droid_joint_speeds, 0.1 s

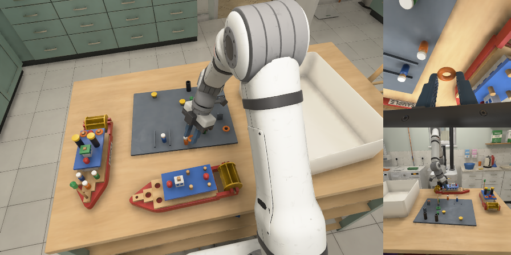R joints -3 36 109 29 48 44, 531 101 111, -17 35 -92, -90 -45 -1, 28. Torso joints 568. Base. Camera 49 156 796, 60 -8 -79, -18 -98 -5

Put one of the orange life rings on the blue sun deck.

[-0.03, -0.28, 0.46, -0.20, -0.02, -0.61, 0.86, 0.000, 0.000, 0.000, 0.00]
